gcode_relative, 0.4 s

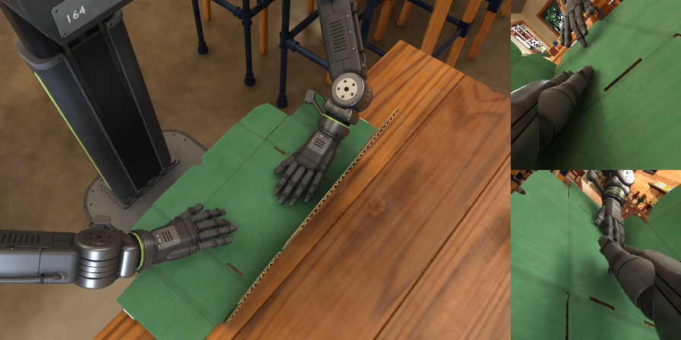R 404 -145 773, 9 26 -96, 31 91 28, 12, tips 46 87 62, 25 114 87, 7 110 101, -15 120 84, -34 103 72. L 458 100 740, 3 -29 -96, -9 95 -29, 29, tips 47 -87 63, 23 -124 77, 4 -133 80, -15 -125 77, -34 -105 70. Base. Camera 702 -281 1532, -36 37 -86, 74 67 -2

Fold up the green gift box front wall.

T1 G91 G1 X-93.6 Y6.9 Z-4.9 A6.4 B-1.8 C8.7 S24.0
T1 M100 (index) -0.9 2.0 -1.2
T1 M100 (middle) -3.9 18.4 -14.8
T1 M100 (ring) 0.1 1.1 -0.5
T2 G91 G1 X-0.1 Y-0.3 Z0.1 A0.0 B0.0 C0.0 S13.1
T2 M100 (index) -0.7 0.7 1.4
T2 M100 (middle) -0.3 2.5 3.2
T2 M100 (ring) -0.1 1.1 1.3
